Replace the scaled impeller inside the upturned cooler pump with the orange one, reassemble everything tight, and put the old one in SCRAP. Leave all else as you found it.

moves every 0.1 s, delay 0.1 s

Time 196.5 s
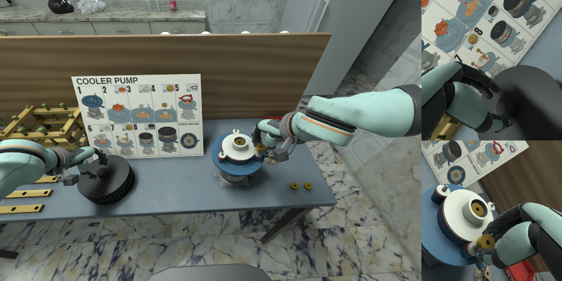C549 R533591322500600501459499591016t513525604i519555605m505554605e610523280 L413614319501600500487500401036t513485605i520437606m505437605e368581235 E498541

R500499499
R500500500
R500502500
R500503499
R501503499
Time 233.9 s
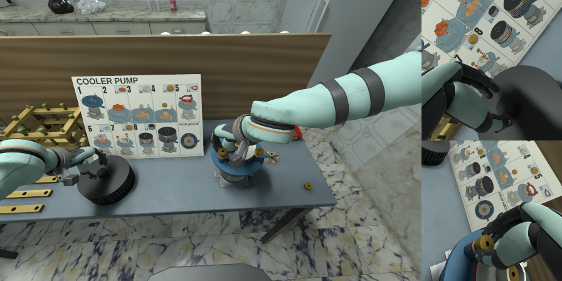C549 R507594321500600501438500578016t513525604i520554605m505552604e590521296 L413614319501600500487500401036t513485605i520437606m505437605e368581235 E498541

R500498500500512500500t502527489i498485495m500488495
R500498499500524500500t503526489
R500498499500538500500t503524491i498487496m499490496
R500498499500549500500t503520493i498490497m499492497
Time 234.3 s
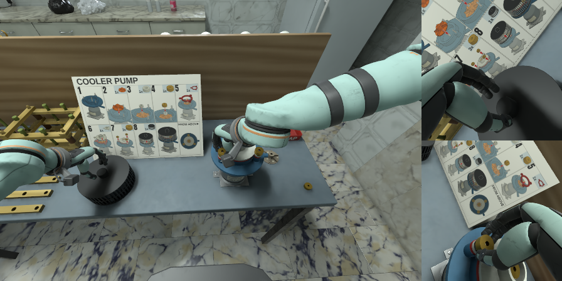C549 R507594321500600500460500592016t511524604i521553605m506552605e583519299 L413614319501600500487500401036t513485605i520437606m505437605e368581235 E498541

R500498499501554500500t503517495i498492498m499493498
R500499500501555500500t503514496i498493498m500495498
R501499500501554500500t504511497i499494498m500496498
R501499499500554500500t504509498i499496499m500497499
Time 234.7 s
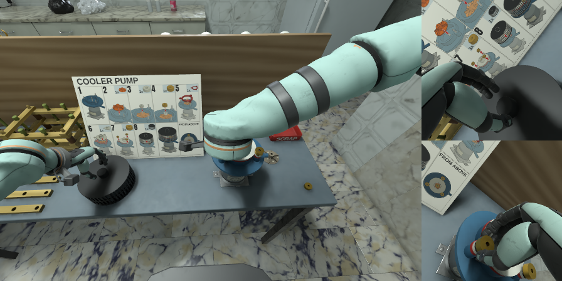C549 R507594321500600500539500592017t510523604i520553605m505553605e562517303 L413614319501600500487500401036t513485605i520437606m505437605e369581235 E498541

R501499499500555500500t504508498i500497499m500498499
R501499499500555500500t504511498i499495499m500496499e473514505
R501499499500554500500t504514496i499493498m500494498
R501499499500555500500t504516495i499492497
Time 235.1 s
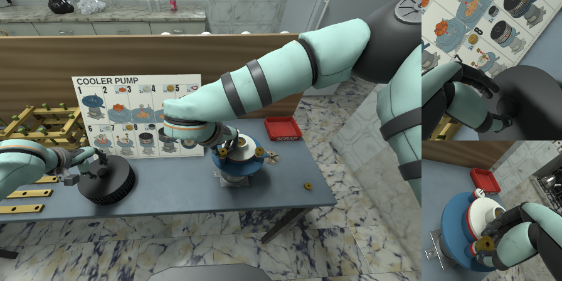C549 R507594321500600500594500533018t511523604i520553606m505553605e551522305 L413614319501600500487500401036t513485605i520437606m505437605e369581235 E498541

R500499499500555500500t504515496e493525507
R500499500500555501500t504513496i498493498
R501499500500555501500t504513496
R501499499500554500500
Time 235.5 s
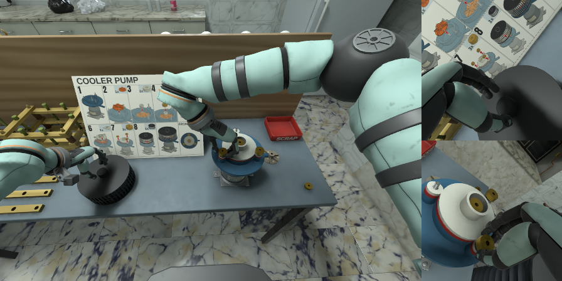C549 R507594321500600501588500452017t512525604i520554606m505554605e552533307 L413614319501600500487500401036t513485605i520437606m505437605e369580235 E498541

R501499499500554500500t504514496i499491497m500493497
R501499499500555501500
R501499499500555501500e533549500
R502499500500554501500
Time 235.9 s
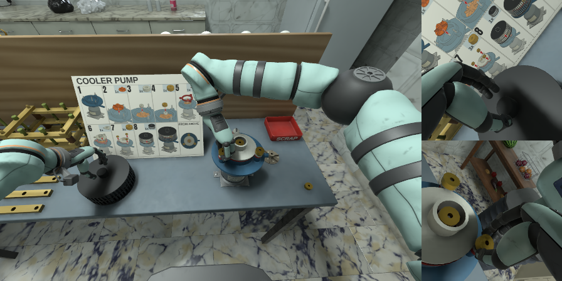C549 R507594321500600501523501403017t513524604i521554606m505553605e564551309 L413614319501600500487500401036t513485605i520437606m505437605e369580235 E498541

R502499500500554501500t502515495i498490497
R501499499500554500500t502516495m499493497e528552485
R502499499500554500500i498489497
R501499499500554501500
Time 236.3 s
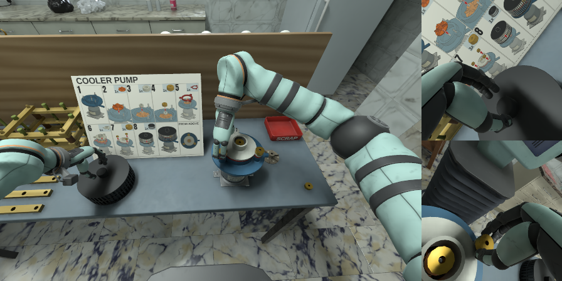C549 R507594321501600501444501417017t513525604i520554605m505553605e577573303 L413614318501600500487500401036t513485605i520437606m505437605e368580234 E498541

R501499499500555501500e515544476
R501499499500555501500
R501499499500554501500
R501499499499552501500t503514495m500494498
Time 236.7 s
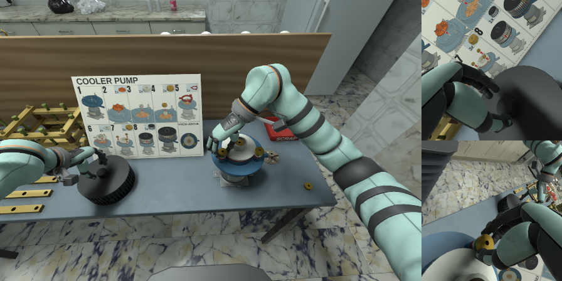C549 R507594321501600501401501486016t513525604i521554606m505553605e582590293 L413614319501600500487500401036t513485605i520437606m505437605e368581235 E498541

R500499499499543501500e507509492
R500499499500529500500t502510497i498493498m500496499
R501498499500504500500t501504499i500498499m500499499
R501499499500481500500t500501500i500501500m500501500
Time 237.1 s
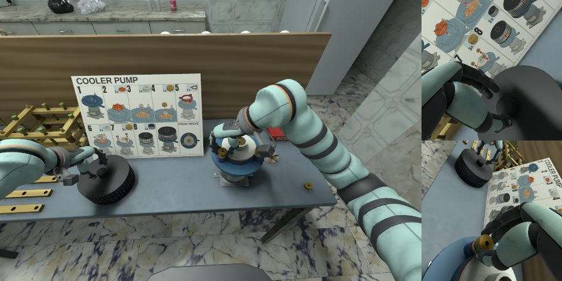C549 R507594321500600501408500539017t513524604i520554606m505552605e584592291 L413614319501600500487500401036t513485605i520437606m505437605e368580235 E498541

R501499499500463499500t500499500i500502500m500502500
R501499499500451499500t499499500i500502500m500503500
R500499499499446500500t499498500i500502500m500503500
R501498499499446500500t499495500i500506500m500506500e486467521
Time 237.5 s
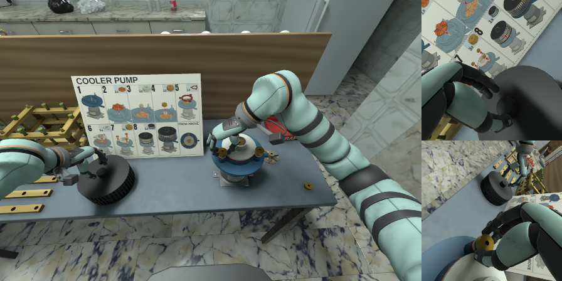C549 R507594321501600501402501479021t513522604i521557606m504555605e583583296 L413614319501600500487500401036t513485605i520437606m505437605e368580235 E498541

R501498499500446500500t499494500i500505500m500506500
R500498498500445500500t500496500m501504500
R500498498500446500500t500499500
R501498499501447500500
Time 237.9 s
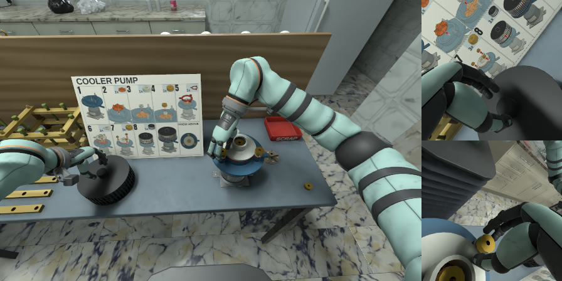C549 R507595321501600500450500413032t512517604i521562606m505561605e574564306 L413614319501600500487500401036t513485605i520437606m505437605e369580235 E498541

R501498499501446500500
R501498499500445500500
R501499499500446500500
R501499499500446500500e467463498
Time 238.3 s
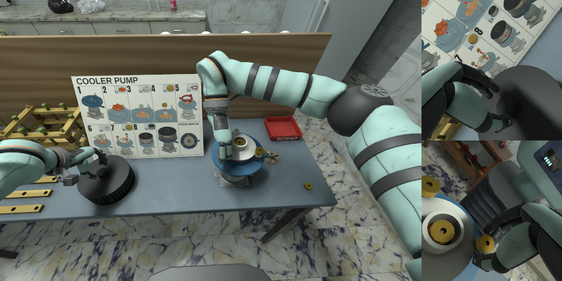C549 R507594321500600500530500405031t513517604i521562606m505561605e559542309 L413614319501600500487500401036t513485605i520437606m505437605e369580234 E498541

R501498499500446500500
R501499498500445500500
R501499498500446500500
R501498499500446500500
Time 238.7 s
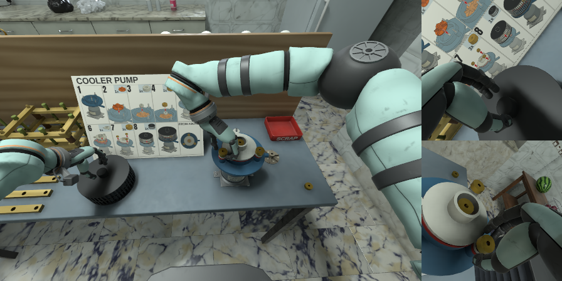C549 R507594321500600500591500458031t513517604i521562606m505561605e549528306 L413614319501600500487500401036t513485605i520437606m505437605e369580235 E498541

R502498499500446500500e502479494
R502499499500447500500
R501499499500447500500
R501498499500446500500e521488496
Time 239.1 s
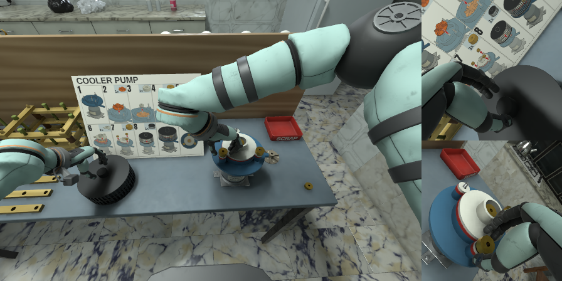C549 R507594321500600501592499539031t513517604i521562606m505561605e553519303 L413614319501600500487500401036t513485605i520437606m505437605e369580235 E498541

R501498499500446500500
R501499500500447500500m500504501
R501499500500447500500i499499500
R501499499499447501500t500503500i499496499m500498500
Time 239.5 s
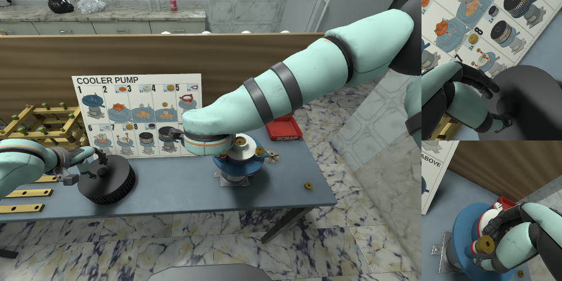C549 R507594321501600501532499595031t513517604i521562606m505561605e567515301 L413614319501600500487500401036t513485605i520437606m505437605e369580235 E498541

R501499499499447501500t500505500i500493499m500495500
R502498499500449500500i500494500
R502498500500458501500t500504500m500496500
R501499500500470501500t500504500i500497500m500495500
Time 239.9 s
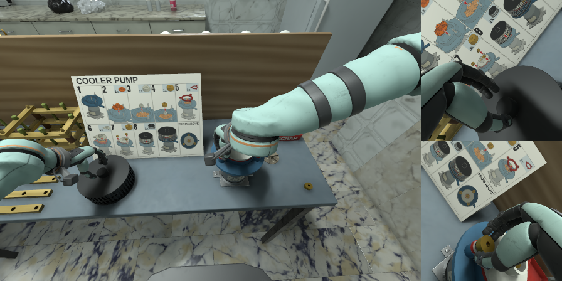C549 R507594320501600501455500589022t513522604i520556605m505557605e586519297 L413614319501600500487500401036t513485605i520437606m505437605e368580235 E498541

R501499501500485501500t500502500i500499500m500499500
Rt501511497i499493498m500496498
Rt502523492i498487496m500491496
Rt503531486i497483494m499487494
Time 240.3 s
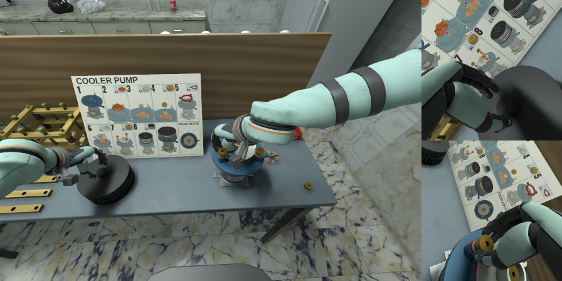C549 R507594321500600501438499578018t513523604i520554605m505554604e589520295 L413614319501600500487500401036t513485605i520437606m505437605e368580235 E498541

R500498499500502500500
R500498499500511500500t503531486i498483494m499488495
R500498500499524500500t503529487
R500499500499538500500t503526489i498484494m501490496
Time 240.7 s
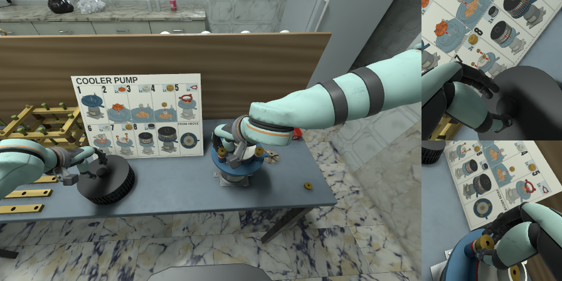C549 R507594321500600501448499586015t512525604i520554605m504552604e586519297 L413614319501600500487500401036t513485605i520437606m505437605e368580235 E498541

R500499500500549500500t504522492i497488496m501493497
R500499500501554500500t505516494i497491497m501496498
R500499500501555500500t505512496i498493498m500498499
R500499500501555500500t505509498i499495499m500499500
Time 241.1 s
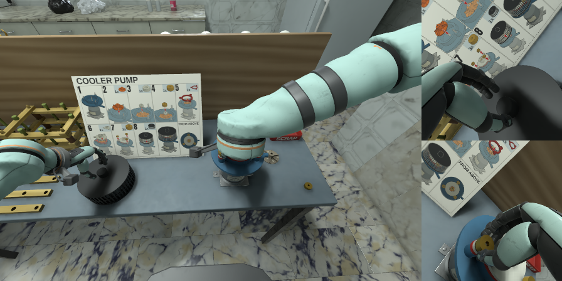C549 R507594321500600500519500598016t510524604i520553605m505552604e567517302 L413614319501600500487500401036t513485605i520437606m505437605e369580235 E498541

R501499499500555500500t505511498
R501499499500555500500t505515496i499493498m500496499
R500499499500555500500t505516495e474516506
R500499500501555500500t505515496
